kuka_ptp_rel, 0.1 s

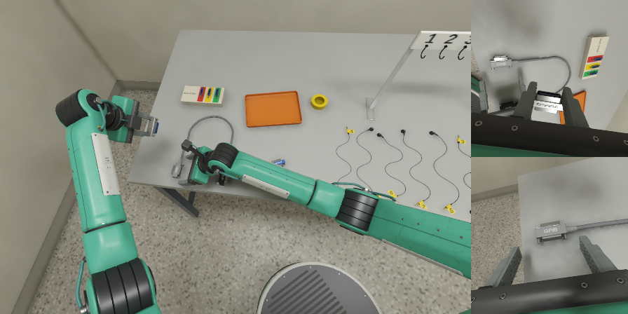R joints 37 -5 -36 63 -151 50 -15, 740 113 42, 51 53 -68, 72 -69 0, 86. L joints 68 9 -33 43 -126 86 56, 840 135 216, 18 -39 -90, 59 -69 42, 37. Torso joints 712. Camera 350 78 792, 40 -16 -90, -54 -84 -9

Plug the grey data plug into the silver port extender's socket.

R: PTP_REL {A1 1.00, A2 -0.77, A3 -0.04, A4 -2.72, A5 0.52, A6 -1.26, A7 -0.74}
R: GRIP(80.0)
L: PTP_REL {A1 0.02, A2 -0.01, A3 0.01, A4 -0.09, A5 0.01, A6 -0.03, A7 -0.05}
L: GRIP(0.2)
